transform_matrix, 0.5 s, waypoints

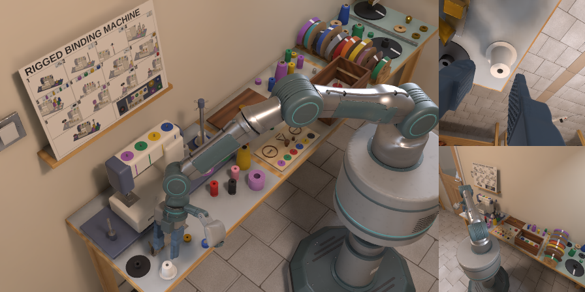R 135 751 96, -25 25 -93, -89 -45 12, 42. Base. Camera -546 1018 1341, 57 -36 -74, -53 -85 0
matrix: 0.386 -0.887 -0.253 0.135 -0.858 -0.446 0.254 0.751 -0.339 0.119 -0.933 0.096; gripper: 0.042
base: 0.000 0.000 0.000

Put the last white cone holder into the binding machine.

matrix: 0.386 -0.887 -0.253 0.121 -0.858 -0.446 0.255 0.765 -0.339 0.119 -0.933 0.045
